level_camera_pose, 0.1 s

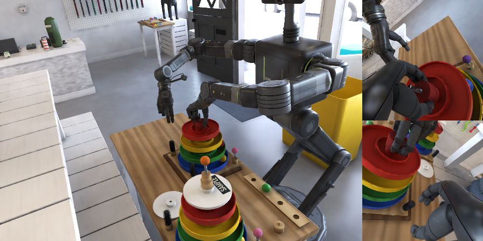R -118 642 1219, 0 100 0, 3 0 -100, 49, tips 15 15 124, 23 79 125, 6 79 125, -10 41 66, -21 39 60. L 23 623 1106, 0 100 -1, 62 -1 -78, 36, tips 16 -21 124, 24 -72 125, 6 -72 125, -10 -41 58, -21 -40 52. Base. Camera 845, -5 48 88, 99 10 0
R470661555500600500503500400049t500500500i500500500m500500500r500500500l500500500 L506656526500600499562499422036t500500500i500500500m500500500r500500500l500500500 B500500500

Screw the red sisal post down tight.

R470660555 L505655526500600500535500406021t501481495i499510498m500510497r499500499l500500499
